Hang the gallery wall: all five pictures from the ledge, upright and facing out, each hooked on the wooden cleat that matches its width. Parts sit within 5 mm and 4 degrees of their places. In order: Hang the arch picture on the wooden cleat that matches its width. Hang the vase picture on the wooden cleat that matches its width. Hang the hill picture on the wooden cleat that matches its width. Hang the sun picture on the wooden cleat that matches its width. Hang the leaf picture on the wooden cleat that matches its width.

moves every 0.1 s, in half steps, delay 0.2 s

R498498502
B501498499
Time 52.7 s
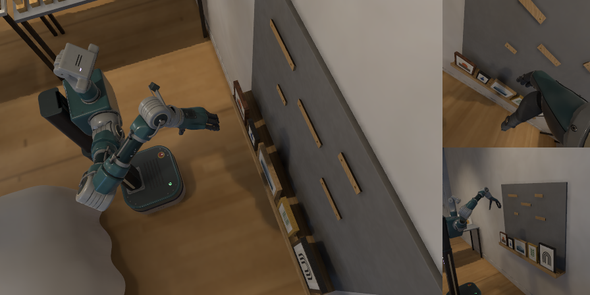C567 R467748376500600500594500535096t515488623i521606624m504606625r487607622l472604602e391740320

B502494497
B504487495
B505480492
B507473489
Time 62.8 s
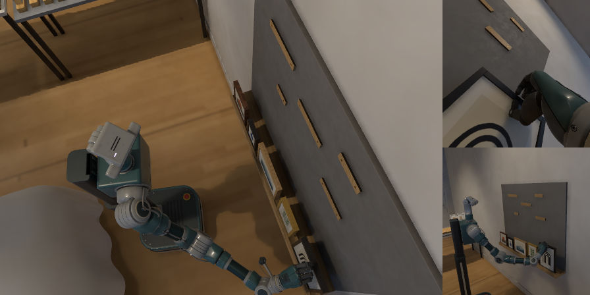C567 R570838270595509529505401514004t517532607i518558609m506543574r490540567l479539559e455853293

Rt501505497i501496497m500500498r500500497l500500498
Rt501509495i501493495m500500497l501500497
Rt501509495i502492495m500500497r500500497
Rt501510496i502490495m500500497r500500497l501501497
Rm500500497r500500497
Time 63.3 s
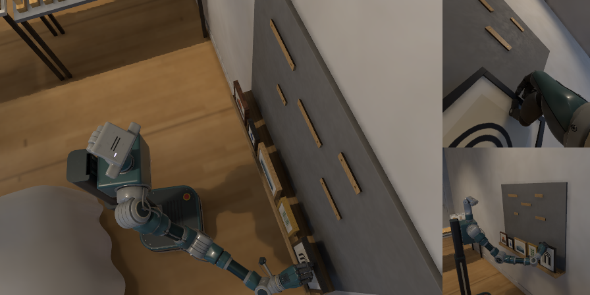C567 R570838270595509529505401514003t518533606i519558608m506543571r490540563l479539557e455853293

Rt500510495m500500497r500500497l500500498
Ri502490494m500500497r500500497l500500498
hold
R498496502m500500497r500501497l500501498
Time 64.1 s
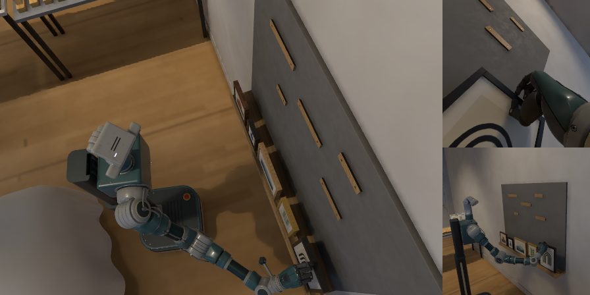C567 R570837270595509529505401514003t518533607i519557608m506544564r491541557l479541552e455853293

R498426502
R498410502502500500500r500502499e503494486
R498396502e504490480
R497390503504500501500e509484477
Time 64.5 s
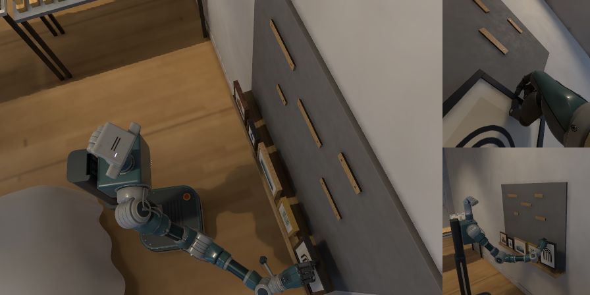C567 R570823270595509529505401513003t518533607i519557608m506545563r490542556l478542551e455853292

R497384503
R497386505502502500500
R493390515502502500500
R487394532504500501500
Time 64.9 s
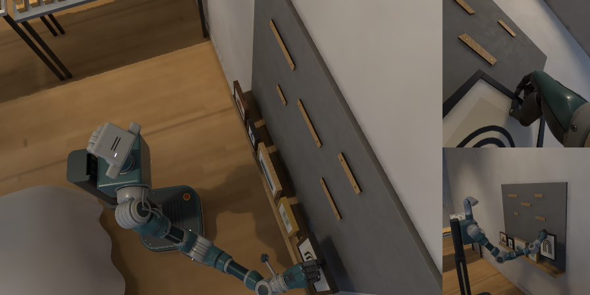C567 R570800271595509529506401511003t518533607i519557608m506545563r490543556l478542551e457849287

R479412559
R474432580e490504490
R470458598
R467474603500500500500
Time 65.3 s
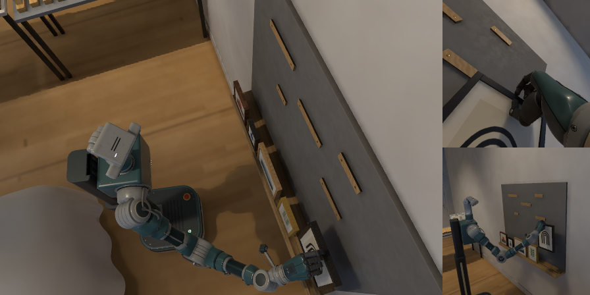C567 R567782281595509529506401510003t517533607i519557608m506545563r490543556l478542551e457848283

R464484607
R464488607500500500500e488522534
R464490609e499526569
R465486609e502526591
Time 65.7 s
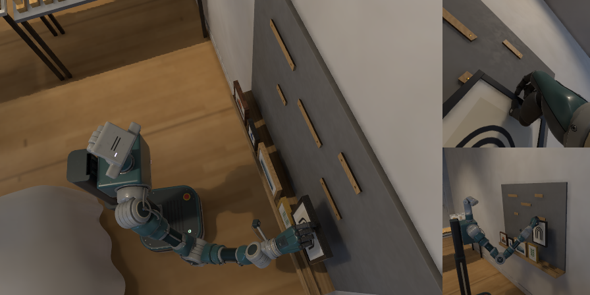C567 R561779303595509529506401510003t518533607i519557608m506545563r490543556l478542551e453852286

R465486609e500520582
R466486607500500500500e497514567
R464490605e495512560
R464490605e492508562
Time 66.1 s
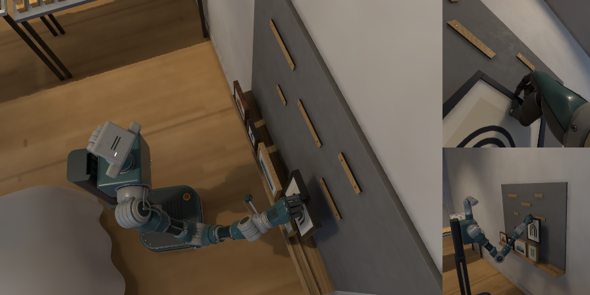C567 R554776325595508529506401509003t518533607i519557608m506545563r490543556l478542551e453857304

R466488607e491506568
R465488609e490502572
R464488609e491500570
R467488603e490498563
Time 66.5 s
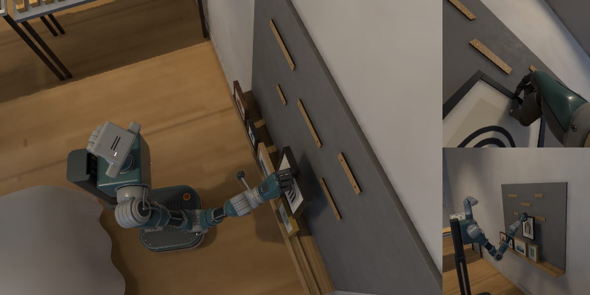C567 R548774347595508529506401509003t518533607i519557608m506545563r490543556l478542551e451858319

R471484592500500500500e496492556
R480478580e505486544
R500464557e527474525
R514452538e548464505
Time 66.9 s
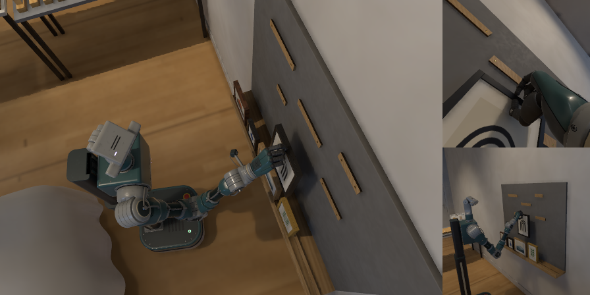C567 R543771367595508530506401509003t518533607i519557608m506545563r490543556l478542551e450857332

R522448521e555460492
R522454511e548464486
R513468505500502500500e536474485
R505480503e521484486
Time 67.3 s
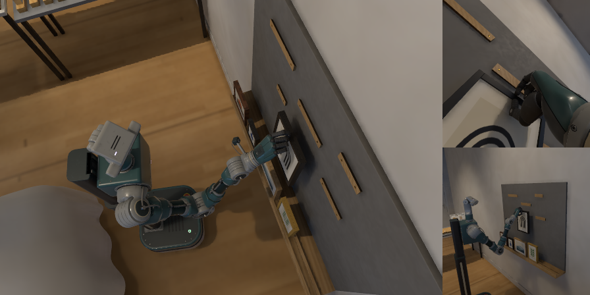C567 R547762372595508530506401509003t518533607i519557608m506545563r490543556l478542551e460850332

R502490502500500500500e513490487
R499492504e508494490
Re506498493
hold
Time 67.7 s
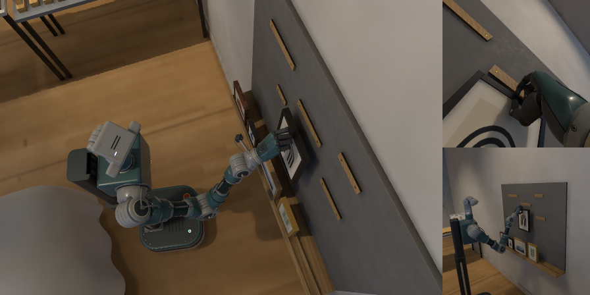C567 R548760372595509529506401509003t518533607i519557608m506545563r490543556l478542551e463847329

hold
R498488502
R498478502e519484488
R500460502502498500500e537468473
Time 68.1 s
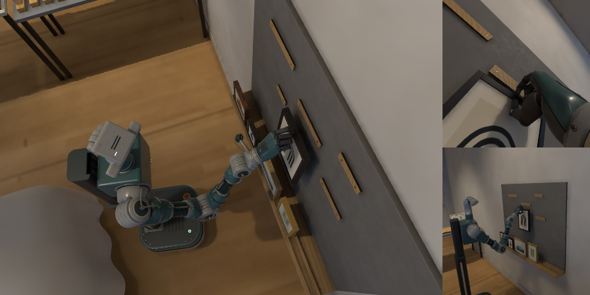C567 R549759373595509530506401509003t518533607i519557608m506545563r490543556l478542551e463847329

R502444502e549454464
R501430504502498500500e556438461
R501426506502496500500e556430459
R501426506502496500500e551428456
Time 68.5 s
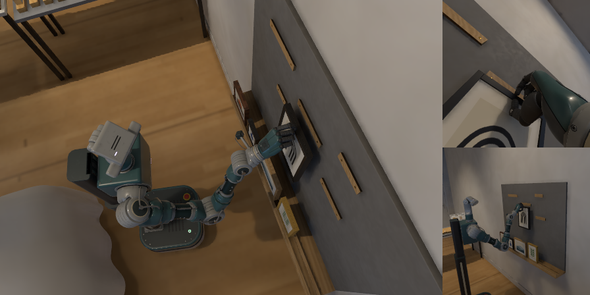C567 R550749373595509531507401508003t518533607i519557608m506545563r490543556l478542551e472838322

R501434504502496500500e544430459
R505452503e530446468
R509470506e518464482
R513484507e511476488
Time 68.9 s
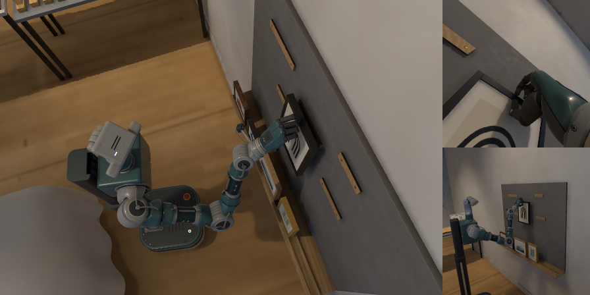C567 R551737374594509533507400507003t518533607i519557608m506545563r490543556l478542551e481825314

R512490509e508482492
R515494507e506486491
R515496507e506486493
R515498507e506486491
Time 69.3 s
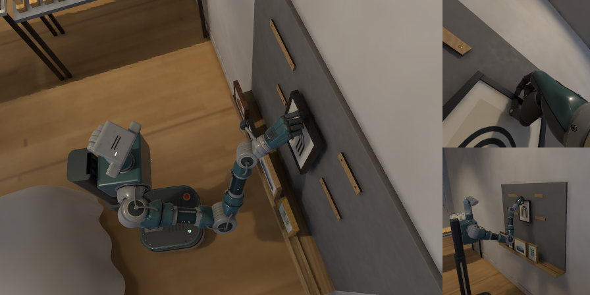C567 R554735375594509534507400507003t518533607i519557608m506545563r490543556l478542551e483820313

R511498507e504490493
R505496505e503492495
Re500496498
Rt502510494i501491495
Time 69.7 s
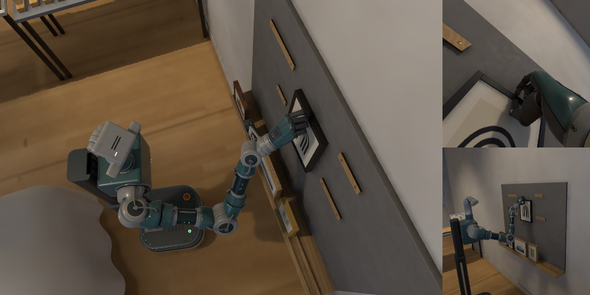C567 R557735376594509534507400507003t518533607i519557608m506545563r490543556l478542551e484818311

hold
R501500504
R502504502e501498494
R502506502e501500488
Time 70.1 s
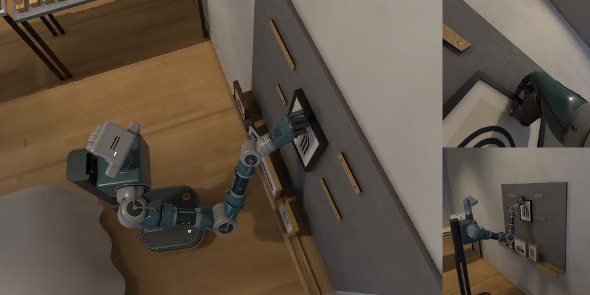C567 R557735376594509534507400507003t518532607i519557608m506545563r490543556l478542551e484818311

R502510502e499502487
R502514502e499502487
R501518504e496508491
R501516504e497510497
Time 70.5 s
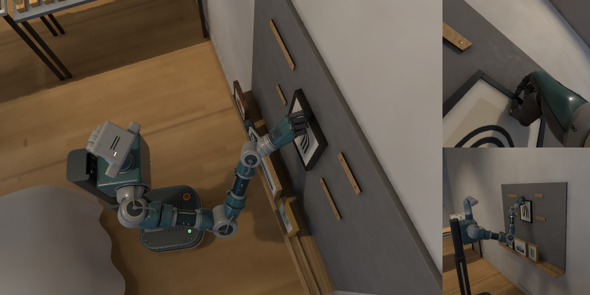C567 R557736376594508534506400507003t518533607i519557608m506545563r490543556l478542551e484818309

R501514504e496512501
R502512502e496510501
R502508502e498506500
Re498504500
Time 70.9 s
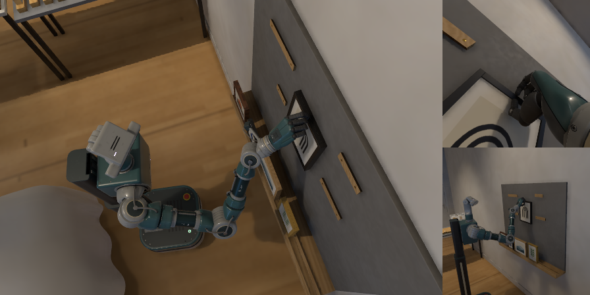C567 R557739376594508534506400507003t519533607i519557608m506545563r490543556l478542551e483820308

hold
hold
R498498502500500500500
hold
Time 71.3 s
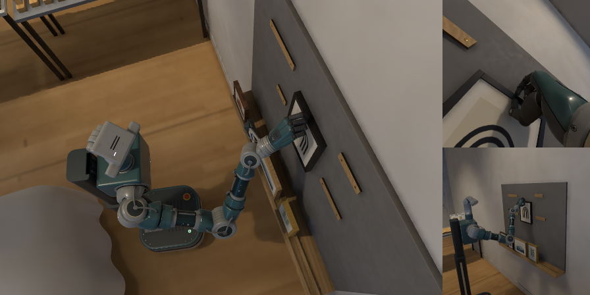C567 R557739376594508534506400507003t518533607i519557608m506545563r490543556l478542551e483820308

hold
hold
R495498503
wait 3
Rt500510494i501492495
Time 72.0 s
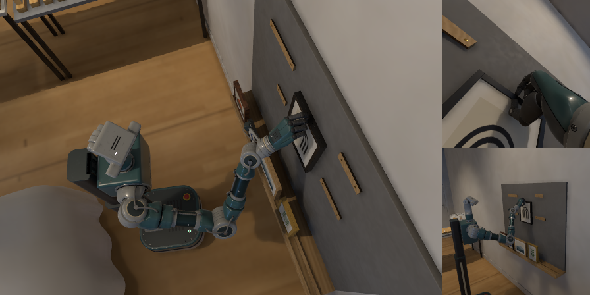C567 R557739376594509534506400508003t518533607i518557608m506545563r490543556l478542551e483820308

Rt500505497i500496498
Rt501500500i501500500
Rt500499500i500501500
Rt500498500i500502500
Rt500497500i500503500
Rt500496501i500504500
Rt499492500i499509500m500499505r500499502l501498502
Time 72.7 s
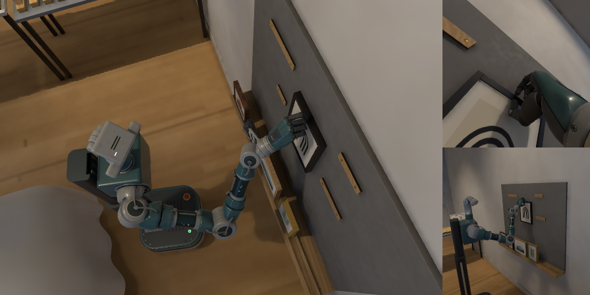C567 R557739376594508534506400507006t519531608i519559608m506545563r490543556l478542551e483820308

Rt499495500m500500506r500498506l500498506
R498500502t499500498m500500506r500499504
Rm500500506r500497504l500500503
Rm500499505r500498504l501500502
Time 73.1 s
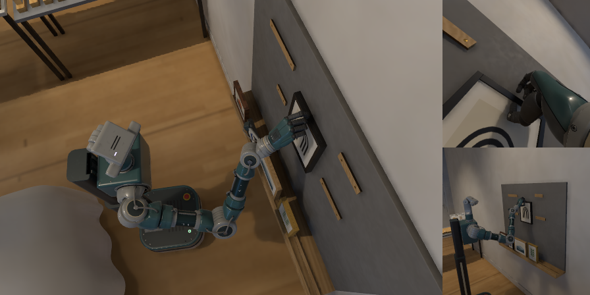C567 R557739376594509534506400507017t518524608i518567608m506544568r490541560l478539555e483820308

hold
Rl500500502
Rr500501502
Rl500500501
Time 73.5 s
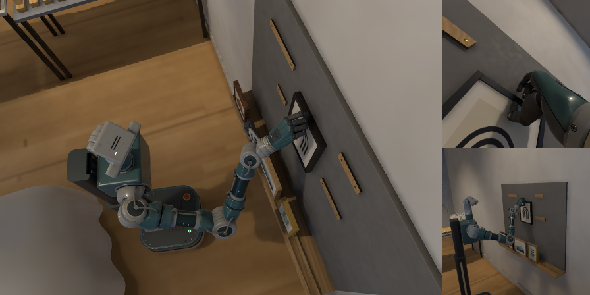C567 R557739376594509534506400507014t517526606i518568608m506543574r490539565l478539558e483820308

R492500500
R482504496
R458510495500502500500
R432516493496504499500
R411524497492504498500
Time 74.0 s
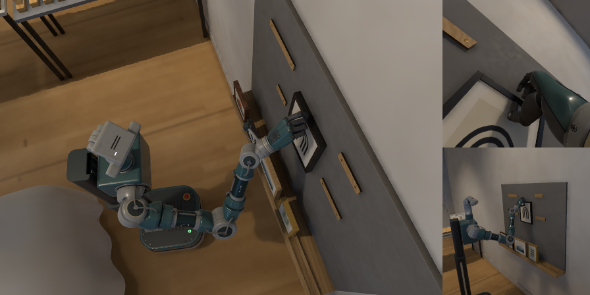C567 R555740375594509534506400507014t517526606i518568608m506543574r490540566l478539559e482822307

R400530498492504498500e481534475
R405546505493504496500e473546484
R416564516492504498500e466556495
R436582529e457568507
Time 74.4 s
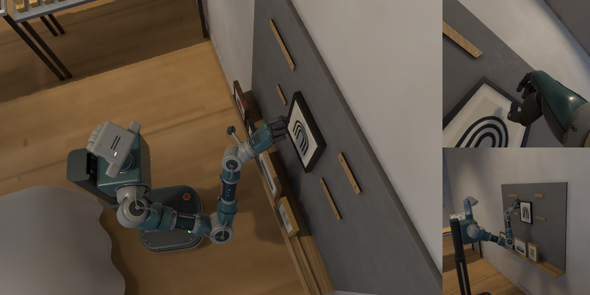C567 R536745374595509531505401511014t517526606i518568608m506543574r490540566l478539559e478830303

R456592539e447574517
R472598545498500500500e443574516
R477600546e448556503
R480600545e453548498
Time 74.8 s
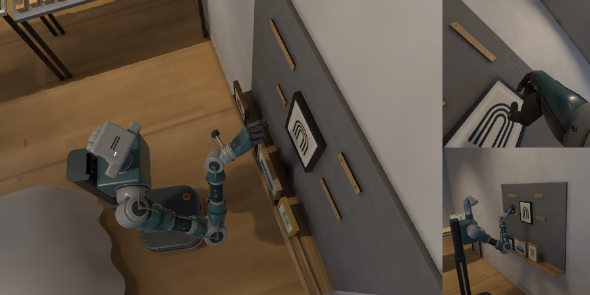C567 R525763379595509529505401514014t517526606i518568608m506543574r490540566l478539559e467844306

R482598545e459536493
R482600545500500500500e457538501
R480598545e449540509
R479600547e446542515
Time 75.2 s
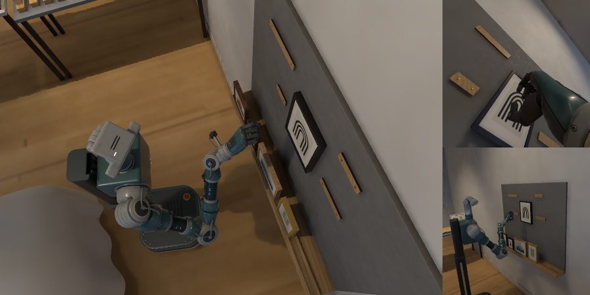C567 R521783389595509529505401514014t517526606i518568608m506543574r490540566l478539559e458853305

R479598547500500498500e449536515
R482600545e456530513
R482598543e464522513
R480598543e473516512
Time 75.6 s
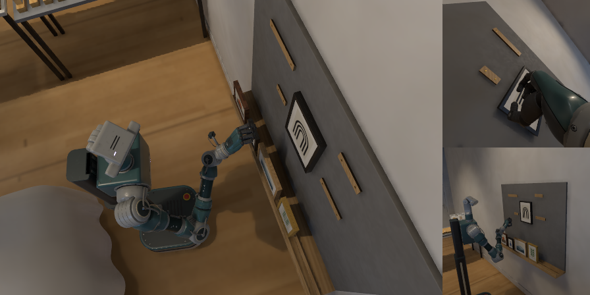C567 R517804398595508529504401514014t517526606i518568608m506543574r490540566l478539559e447861309

R480598545
R480598545
R480600545
R480598545
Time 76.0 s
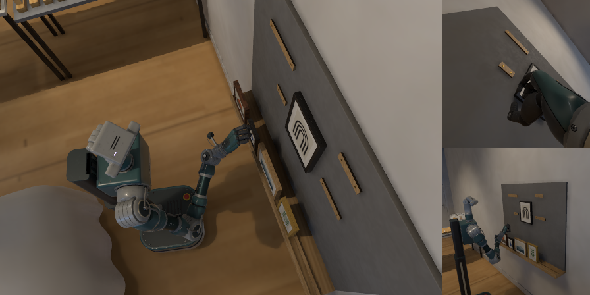C567 R514825407595508529505401514014t517526606i518568608m506543574r490540566l478539559e442864312

R482598545
R482598545
R480596543500500500500
R482584537e501494543
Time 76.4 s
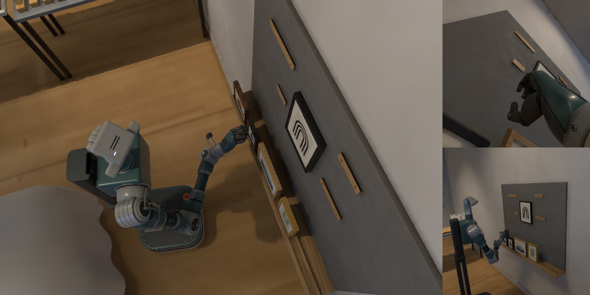C567 R510846416595509529505401514014t517526606i518568608m506543574r490540566l478539559e440865319

R485568529e510488537
R493546521e514486530
R501528515e514488521
R506514510e515490514
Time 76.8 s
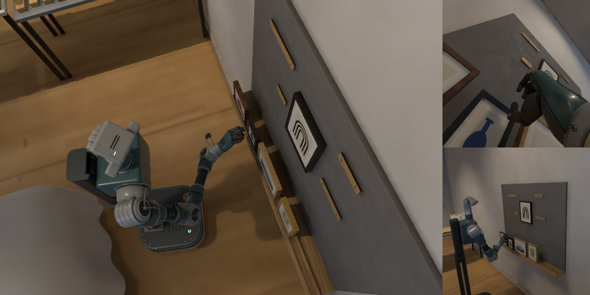C567 R507862423595508529504401514014t517526606i518568608m506543574r490540566l478539559e441863327

R511504507e516490510
R507500504e513492507
R503498503e507496504
Re502500500
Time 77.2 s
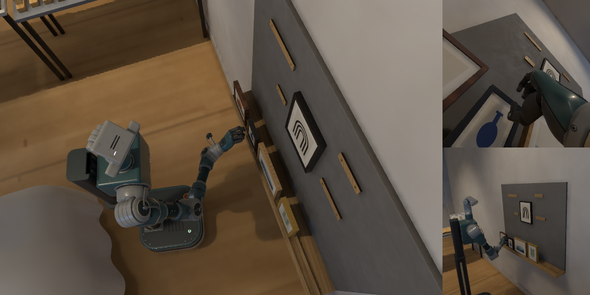C567 R509865425595509529505401514014t517526606i518568608m506543574r490540566l478539559e444861330

hold
R498500500
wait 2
R498502498
hold
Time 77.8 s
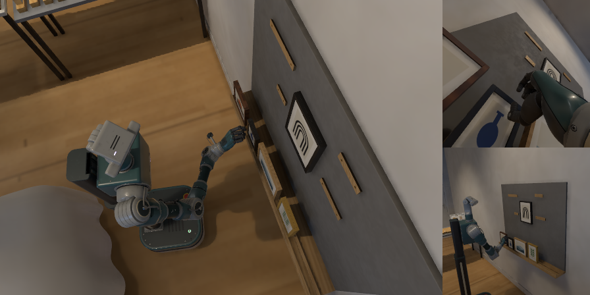C567 R509865425595509529505401514014t517526606i518568608m506543574r490540566l478539559e444861330

hold
hold
R505500503
R515500507e516488512
R522502511e527478516
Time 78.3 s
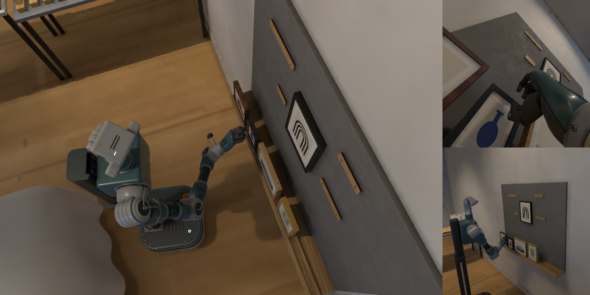C567 R509866425595509529505401514014t517526606i518568608m506543574r490540566l478539559e444861330

R524502512500498498500e531476519
R523500509e525478518
R519498508e517484514
R517498506e511488513
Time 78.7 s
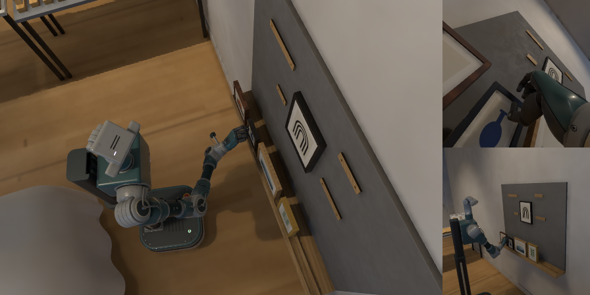C567 R514866427595508529504401514014t517526606i518568608m506543574r490540566l478539559e450857333

R513500505
R507498504
hold
hold
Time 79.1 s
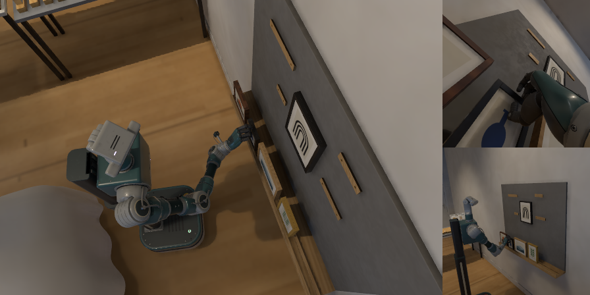C567 R518866428595508529504401514014t517526606i518568608m506543574r490540566l478539559e451855336

hold
Rt500505500i500494499
hold
Ri500495500
Ri500495500
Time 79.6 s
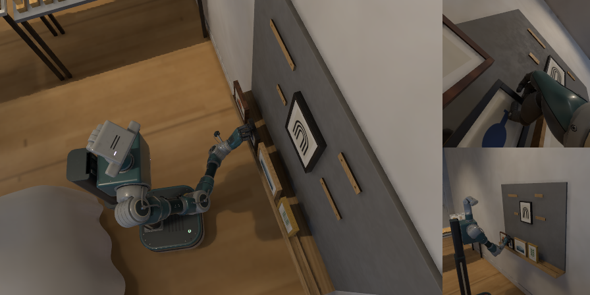C567 R518866428595508529504401514009t517530606i518564608m506543574r490540566l478539559e451855336

Rt500501500i500495500
Rt500502500i501495500
Rt500503500i500500499
Rt500504500i500501499
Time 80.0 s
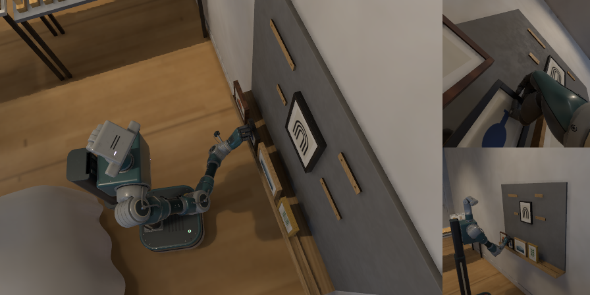C567 R518866428595508529504401514004t517532606i518559608m506543574r490540566l478539559e451855336

Rt500500499i500497499
Rt500502498i501493497m500500499r500500498l501500499
Rt501506497i502490496m500500497r500500497l501500497
Rt501508496i502490495m500500497r500500497
Rm500500497r500500497l500500497
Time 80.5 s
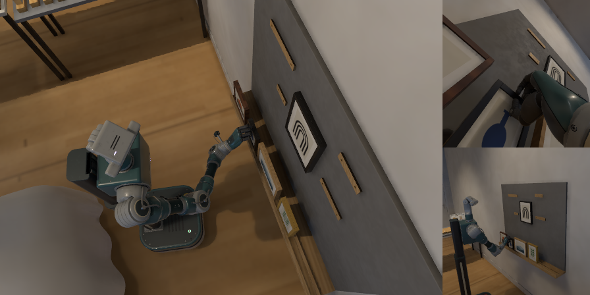C567 R518866428595508529504401514003t517533606i518559608m506543572r490540564l479539558e451855336

Ri502490495m500500497r500500497
Rm500500497r500500497l500501498
Rt501508496m500500497r500500497l501501498
hold
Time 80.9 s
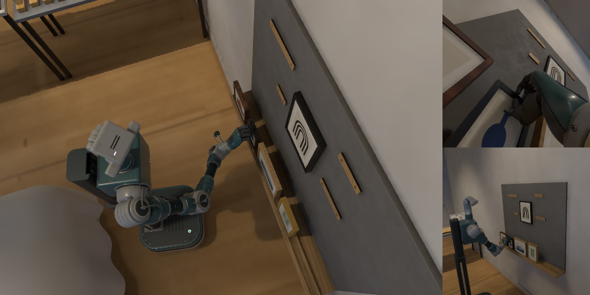C567 R518866428595508529504401514002t518534606i519559608m506543568r490540560l479540555e451855336

R498496502m500500497r500501498l500501498
R498488502
R500474500
R498458500m500501498r499501499l500501499
R498438500e525488479
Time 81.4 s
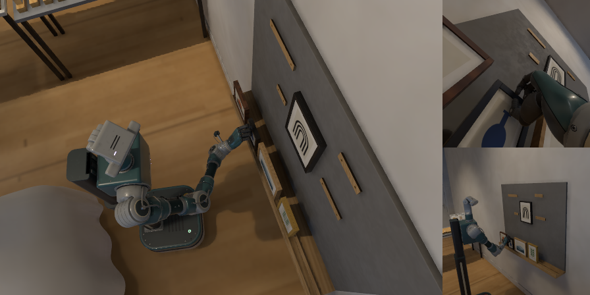C567 R518865428595508529504401514002t518534606i519558608m506543564r491541558l479541552e452855334

R500420500502500500500e536478477
R500402502504500501500m500501500r500501499e539474480
R500392502e545466481
R498386502504500501500e544464485
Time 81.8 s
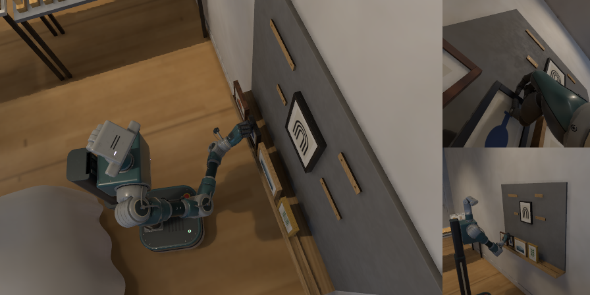C567 R518851428595508530505401513003t518534606i519558608m506544563r490542557l478542551e458851330

R498386500e537468492
R500386500504500501500e528472496
R503386497504500501500e525472499
R510398484e525474489
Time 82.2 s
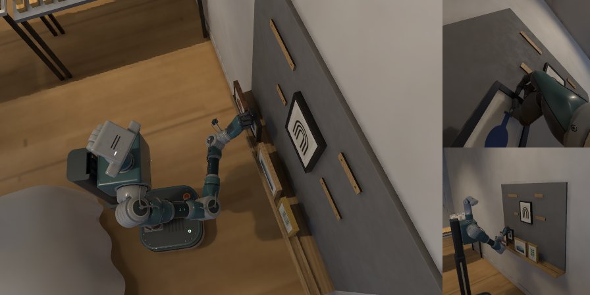C567 R518828428595509530506401511003t518534606i519558608m506545563r490542556l478542551e466845327

R525420461e528476467
R539436455e529474463
R541440472e525470479
R534442493e522470501
